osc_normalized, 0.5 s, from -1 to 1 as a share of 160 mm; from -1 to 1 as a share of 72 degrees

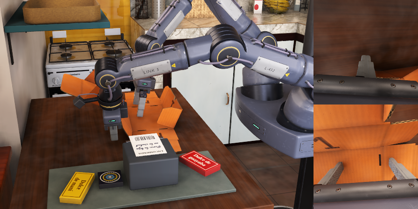R 551 -125 16, 17 -1 -98, -5 -100 0, 108. L 664 109 26, -7 -28 -96, -7 -96 28, 0. Base. Camera 763 1157 540, -20 -91 -37, -98 22 -1

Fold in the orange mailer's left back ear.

[0.000, 0.000, 0.000, 0.000, 0.000, 0.000, -0.96, -0.367, -0.115, 0.012, -0.073, -0.007, 0.004, 1.00, 0.000, 0.000, 0.000]
